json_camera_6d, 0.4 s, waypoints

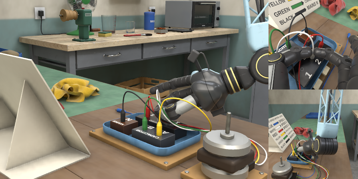R 56 52 851, -88 38 28, 18 -27 95, 0, tips 0 -14 157, 30 95 176, 0 10 159, -30 95 176. Base. Camera 333, 1 -97 -25
{"arm": {"position": [0.056, 0.052, 0.851], "rotation": [-0.432, -0.886, -0.167, 0.183, -0.267, 0.946], "gripper": 0.000, "thumb": [0.000, -0.014, 0.157], "index": [0.030, 0.095, 0.176], "middle": [0.000, 0.010, 0.159], "ring": [-0.030, 0.095, 0.176]}, "base": [0.000, 0.000, 0.000]}

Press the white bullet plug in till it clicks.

{"arm": {"position": [0.056, 0.053, 0.852], "rotation": [-0.428, -0.888, -0.170, 0.183, -0.270, 0.945], "gripper": 0.022, "thumb": [0.000, -0.025, 0.158], "index": [0.030, 0.121, 0.161], "middle": [0.000, 0.022, 0.160], "ring": [-0.030, 0.121, 0.160]}, "base": [0.000, 0.000, 0.000]}
